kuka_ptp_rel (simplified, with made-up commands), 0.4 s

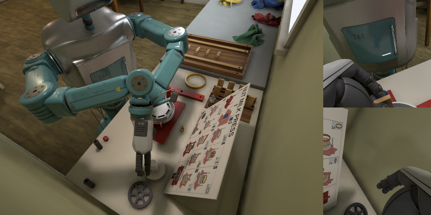R joints 116 14 -87 69 61 -107 97, 658 -148 996, 0 0 -100, 64 -77 0, 96, tips 15 -12 123, 21 105 125, 4 106 125. L joints 110 3 -98 71 136 -107 -77, 409 37 909, -15 43 -89, 93 37 2, 7, tips 15 -35 125, 22 -56 126, 3 -58 125. Torso joints 181. Base. Camera 862 -243 1482, -49 39 -78, 68 73 -6

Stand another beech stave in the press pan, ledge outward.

R: GRIP(95.9)
L: GRIP(19.9)
L: SET_thumb({thumb_x -0.1, thumb_y 5.6, thumb_z 0.1})
L: SET_index({index_x 0.0, index_y -7.3, index_z -0.5})
L: SET_middle({middle_x 0.0, middle_y -5.2, middle_z 0.0})
